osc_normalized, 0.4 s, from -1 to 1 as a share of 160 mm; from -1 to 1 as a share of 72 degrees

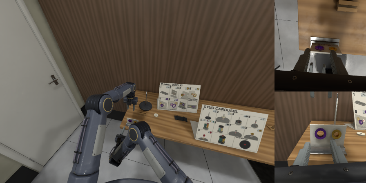R 494 132 63, 99 -16 0, -16 -98 11, 42. L 620 111 178, -3 1 -100, -16 -99 0, 42. Base. Camera 61 9 774, 81 7 -59, 9 -100 0

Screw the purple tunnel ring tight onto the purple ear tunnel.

done
